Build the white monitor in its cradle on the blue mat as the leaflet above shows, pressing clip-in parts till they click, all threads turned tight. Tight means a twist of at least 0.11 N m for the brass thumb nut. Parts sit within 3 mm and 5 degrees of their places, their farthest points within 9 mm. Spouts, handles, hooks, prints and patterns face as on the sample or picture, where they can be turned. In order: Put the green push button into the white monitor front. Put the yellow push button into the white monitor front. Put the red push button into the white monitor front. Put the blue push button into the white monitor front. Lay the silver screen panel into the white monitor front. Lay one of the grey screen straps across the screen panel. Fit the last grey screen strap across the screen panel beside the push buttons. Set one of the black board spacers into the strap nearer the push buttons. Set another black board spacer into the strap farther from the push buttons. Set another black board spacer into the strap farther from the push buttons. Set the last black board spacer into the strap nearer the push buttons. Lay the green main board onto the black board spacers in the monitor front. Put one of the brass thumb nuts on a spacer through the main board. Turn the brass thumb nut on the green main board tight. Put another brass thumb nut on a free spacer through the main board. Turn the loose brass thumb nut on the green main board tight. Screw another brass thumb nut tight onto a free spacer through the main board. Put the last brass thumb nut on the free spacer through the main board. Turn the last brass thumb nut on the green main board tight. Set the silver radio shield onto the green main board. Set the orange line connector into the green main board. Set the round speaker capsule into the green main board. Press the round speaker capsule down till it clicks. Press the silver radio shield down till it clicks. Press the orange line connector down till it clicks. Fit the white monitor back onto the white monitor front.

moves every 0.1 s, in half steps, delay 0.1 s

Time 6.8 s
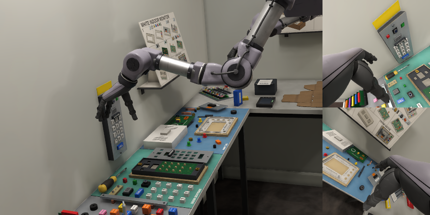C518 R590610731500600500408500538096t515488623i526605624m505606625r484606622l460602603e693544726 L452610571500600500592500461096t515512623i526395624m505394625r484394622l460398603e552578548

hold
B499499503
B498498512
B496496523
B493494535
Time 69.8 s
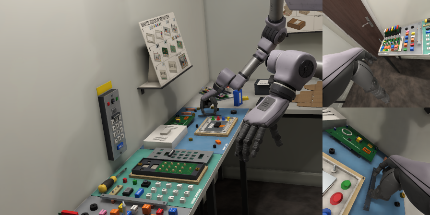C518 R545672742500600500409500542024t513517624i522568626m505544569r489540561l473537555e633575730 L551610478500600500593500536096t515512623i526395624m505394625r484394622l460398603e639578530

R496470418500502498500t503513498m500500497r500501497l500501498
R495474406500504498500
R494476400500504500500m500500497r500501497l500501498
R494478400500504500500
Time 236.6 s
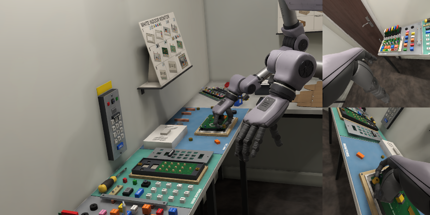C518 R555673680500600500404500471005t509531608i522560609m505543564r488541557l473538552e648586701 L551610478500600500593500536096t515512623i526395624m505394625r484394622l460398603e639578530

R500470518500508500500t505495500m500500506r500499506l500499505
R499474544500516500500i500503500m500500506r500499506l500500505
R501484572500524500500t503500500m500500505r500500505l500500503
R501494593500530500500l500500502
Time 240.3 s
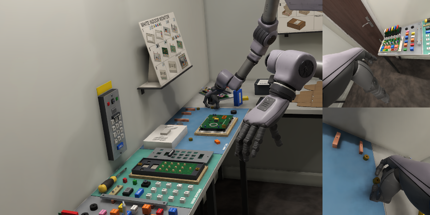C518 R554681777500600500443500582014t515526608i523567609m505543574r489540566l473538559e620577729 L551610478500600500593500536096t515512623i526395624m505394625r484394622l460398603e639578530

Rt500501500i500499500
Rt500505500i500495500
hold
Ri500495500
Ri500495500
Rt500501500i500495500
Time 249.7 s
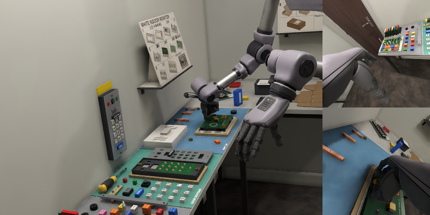C518 R539672719500600500545500589010t515528609i522563610m505544574r489540566l473538559e602590694 L551610478500600500593500536096t515512623i526395624m505394625r484394622l460398603e639578530

R486500463
R506502465
R525500489t500499500
R536500496
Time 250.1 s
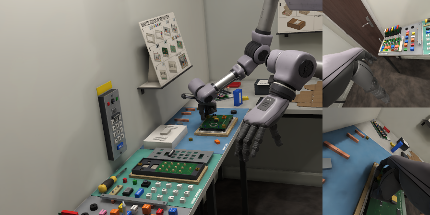C518 R539672714499600500545500589008t516530608i522563609m505544574r489540566l473538559e603590691 L551610478500600500593500536096t515512623i526395624m505394625r484394622l460398603e639578530

R539504487
R531504504
R514500535
R492498535
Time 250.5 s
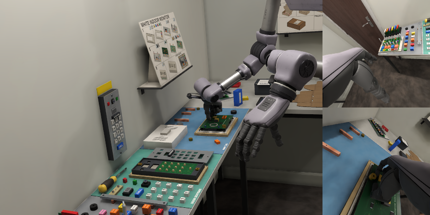C518 R545672716500600500545500589009t516529608i522563610m505544574r489540566l473538559e608591694 L551610477500600500593500536096t515512623i526395624m505394625r484394622l460398603e639578530

R475500511t500501500
R463500508
R464498516
R473498493t502504499
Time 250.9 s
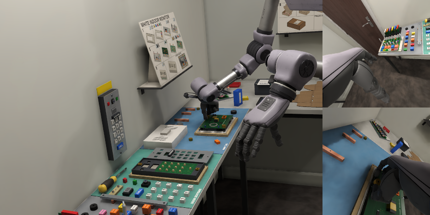C518 R539673719500600500545500589010t515529609i522563610m505544574r489540566l473538559e602590694 L551610478500600500593500536096t515512623i526395624m505394625r484394622l460398603e639578530

R485500461
R506502465t500501500
R525500489t500499500
R536500496
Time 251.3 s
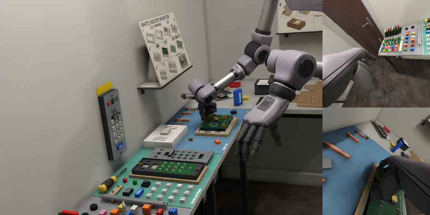C518 R539672714499600500545500589008t516531608i522563610m505544574r489540566l473538559e603590691 L551610478500600500593500536096t515512623i526395624m505394625r484394622l460398603e639578530

R539504487
R531504504
R514500535
R492498535
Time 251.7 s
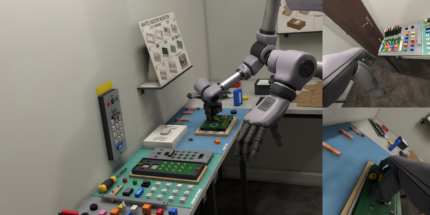C518 R545673716500600500545500589009t516530608i522563610m505544574r489540566l473538559e608591694 L551610477500600500593500536096t515512623i526395624m505394625r484394622l460398603e639578530

R475500511
R465498508
R464498516t503503500
R473498493
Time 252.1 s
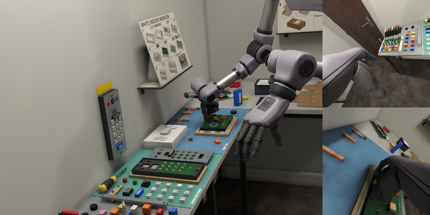C518 R539673719500600500545500589010t515528609i522563610m505544574r489540566l473538559e602590694 L551610478500600500593500536096t515512623i526395624m505394625r484394622l460398603e639578530

R485500461
R506502465
R525500489t500499500
R534500496
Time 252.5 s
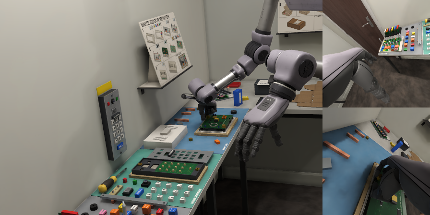C518 R539672714499600500545500589008t516531608i522563609m505544574r489540566l473538559e603590691 L551610478500600500593500536096t515512623i526395624m505394625r484394622l460398603e639578530

R539504487
R533504504
R516502534i500497499
R492498535i500499500
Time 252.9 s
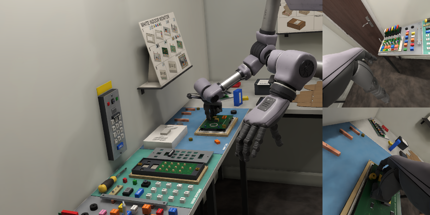C518 R545673716500600500545500589009t516529608i522563609m505544574r489540566l473538559e608591694 L551610477500600500593500536096t515512623i526395624m505394625r484394622l460398603e639578530

R477498509
R476498499t502503499
hold
hold
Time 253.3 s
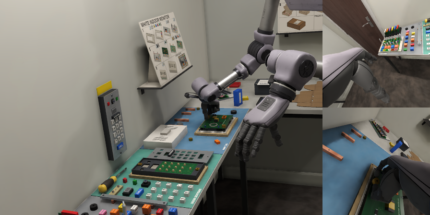C518 R542673717500600500545500589010t515528609i522563610m505544574r489540566l473538559e605590694 L551610478500600500593500536096t515512623i526395624m505394625r484394622l460398603e639578530

R500500502t502504499
R497500504
R487500512t502505499
R478500517
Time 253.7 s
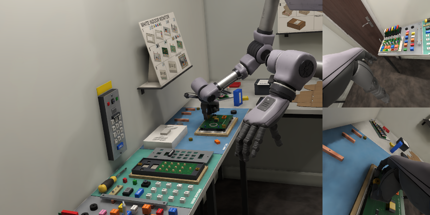C518 R541673718500600500545500589010t516528609i522563610m505544574r489540566l473538559e603590694 L551610477500600500593500536096t515512623i526395624m505394625r484394622l460398603e639578530

R477500493
R486500463t500503499
R508500465t499499500
R525500489t499498501
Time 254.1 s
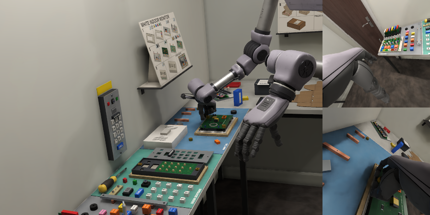C518 R538673714500600500545500589006t516533608i522563610m505544574r489540566l473538559e601590691 L551610477500600500593500536096t515512623i526395624m505394625r484394622l460398603e639578530

R534500494t499497501
R539504485
R531504504
R514500535
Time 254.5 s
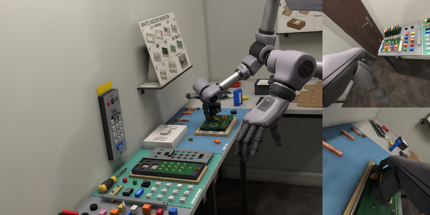C518 R545673714500600500545500589008t516530609i522563610m505544574r489540566l473538559e608591692 L551610477500600500593500536096t515512623i526395624m505394625r484394622l460398603e639578530

R492498535
R475500511
R465500508t502503499
R464498516t504503500
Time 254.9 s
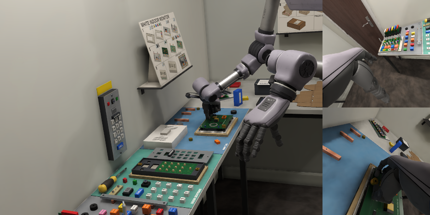C518 R541673718500600499545501589011t513528609i522563610m505544574r489540566l473538559e604590694 L551610477500600500593500536096t515512623i526395624m505394625r484394622l460398603e639578530

R473498493
R486500463
R506502465t499500500
R523500491t499499500
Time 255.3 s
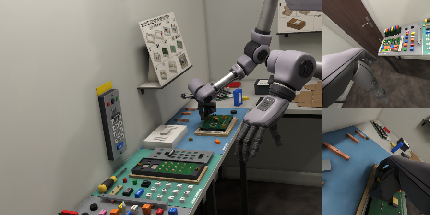C518 R538673714500600500545500589007t516531609i522563610m505544574r489540566l473538559e601590691 L551610477500600500593500536096t515512623i526395624m505394625r484394622l460398603e639578530

R534500496
R539504487i500501500
R533504504
R516500532i500498499
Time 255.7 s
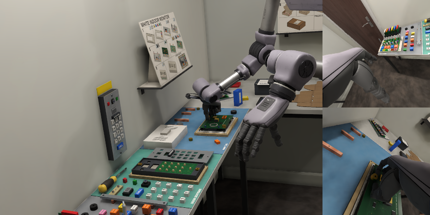C518 R545673714500600500545500589009t515530609i522564610m505544574r489540566l473538559e608591692 L551610477500600500593500536096t515512623i526395624m505394625r484394622l460398603e639578530

R492500535
R475500511
R465498508t502502500
R463498514t504502500
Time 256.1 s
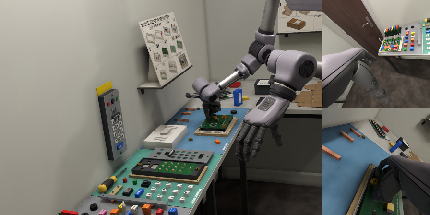C518 R541673718500600499545501589011t513528609i522563609m505544574r489540566l473538559e604590694 L551610477500600500593500536096t515512623i526395624m505394625r484394622l460398603e639578530

R471500493t504503499
R486500463t502503499
R506500465t500501500
R525500489t499500500
